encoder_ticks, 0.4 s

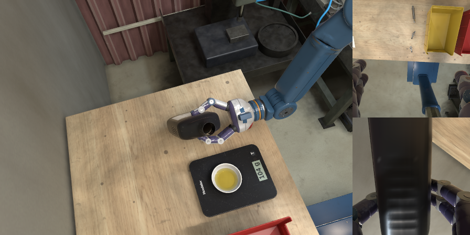R joints 117 58 99 -56 70 -134, 625 -477 143, 100 2 1, -1 81 -59, 49, tips 0 -40 145, 12 26 146, -12 26 146. L joints 162 0 73 0 -87 90, 548 224 459, 0 0 -100, 0 -100 0, 126, tips 0 75 145, 12 -74 147, -12 -74 147. Torso joints 824. Camera 716 -167 838, -5 -46 -89, -96 26 -8
3378,2709,3174,1407,2843,529,49,0,-40,145,12,26,146,-12,26,146,3889,2048,2883,2048,1053,3072,126,0,75,145,12,-74,147,-12,-74,147,824

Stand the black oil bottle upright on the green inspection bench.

3408,2709,3241,1582,2895,551,35,0,-8,136,12,-1,137,-12,-1,137,3891,2050,2887,2047,1054,3072,126,0,75,145,12,-74,147,-12,-74,147,824
